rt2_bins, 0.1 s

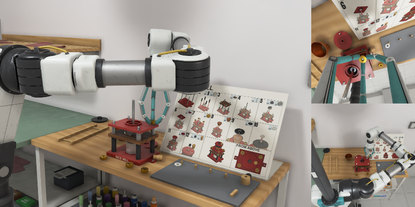R 461 -297 140, -3 4 -100, -81 -59 0, 19, tips 0 -17 199, 13 8 199, -13 7 199. Base. Camera -531 -906 471, 83 50 -22, 52 -85 2

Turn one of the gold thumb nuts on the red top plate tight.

0 128 128 128 126 130 86 249 128 128 128 129 128 128 128 128 128 128 128 128
